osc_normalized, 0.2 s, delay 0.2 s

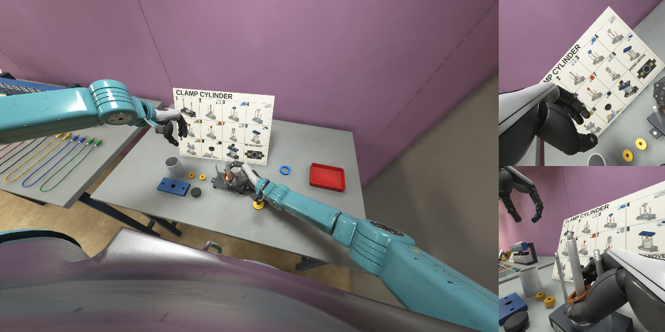R 425 185 70, -13 87 -48, 90 31 32, 41, tips 16 20 124, 21 73 125, 4 78 125. L 432 345 237, 0 0 -100, -100 0 0, 27, tips 15 -26 124, 24 -68 125, 6 -68 126. Base. Head 14 54. Camera 102 18 634, 57 14 -81, 25 -97 0

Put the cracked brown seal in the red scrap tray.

[0.008, -0.012, 0.192, 0.103, 0.043, -0.002, 0.54, 0.000, 0.000, 0.000, 0.000, -0.014, -0.001, -0.001, -0.010, 0.001, 0.000, 0.000, 0.000, 0.000, 0.000, 0.000, 0.43, 0.000, 0.000, 0.000, 0.000, 0.000, 0.000, 0.000, 0.000, 0.000, 0.000, 0.000, 0.000, 0.000, 0.000]
